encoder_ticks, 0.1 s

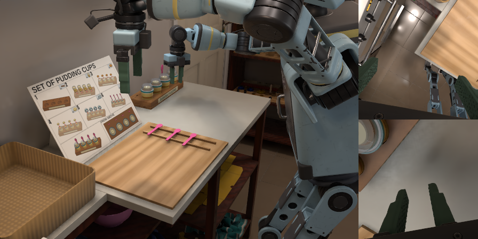R joints 70 56 -48 81 74 -98 71, 508 -436 972, 0 8 -100, -80 -60 -5, 30. L joints -24 142 41 75 129 -91 20, 507 362 1256, 0 0 -100, 0 -100 0, 110. Torso joints 493. Base. Camera 290 1198 1560, 11 -90 -43, -99 -13 2
2844,2682,1500,2973,2890,932,2851,30,1772,3661,2513,2900,3521,1008,2270,110,493,0,0,2048

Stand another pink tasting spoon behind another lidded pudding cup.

2813,2660,1521,3004,2942,910,2977,30,1771,3661,2513,2900,3521,1008,2270,110,493,0,0,2048
